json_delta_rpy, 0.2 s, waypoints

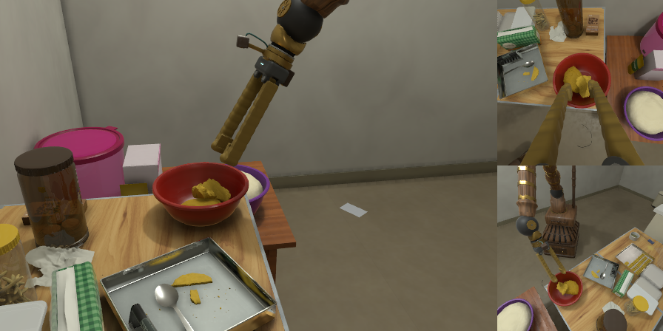R 964 242 155, 29 43 -86, 83 -55 1, 46. Camera 426 906 539, 52 -73 -44, -81 -58 1

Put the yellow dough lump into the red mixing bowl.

{"arm": {"position": {"x": -10.1, "y": -14.7, "z": 40.7}, "rotation": {"roll": 0.0, "pitch": 0.3, "yaw": 0.3}, "grip": 0.55}}
